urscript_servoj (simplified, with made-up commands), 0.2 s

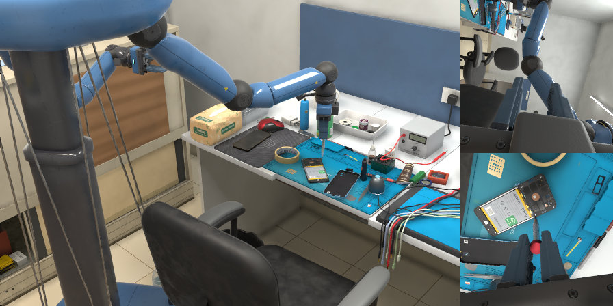R joints 55 39 59 0 -99 36, 410 -690 881, 0 0 -100, 100 -2 0, 16. L joints -14 22 87 92 -96 19, 473 -113 1097, -35 -94 -1, -1 0 100, 35. Torso joints 686. Base. Camera -1325 -737 1774, 85 19 -49, 19 -98 -4
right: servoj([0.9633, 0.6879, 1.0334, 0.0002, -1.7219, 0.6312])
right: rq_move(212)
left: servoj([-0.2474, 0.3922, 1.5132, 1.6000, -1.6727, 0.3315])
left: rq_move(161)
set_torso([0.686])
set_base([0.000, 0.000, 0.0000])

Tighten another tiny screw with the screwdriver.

right: servoj([0.9614, 0.6870, 1.0373, -0.0002, -1.7250, 0.1705])
right: rq_move(254)
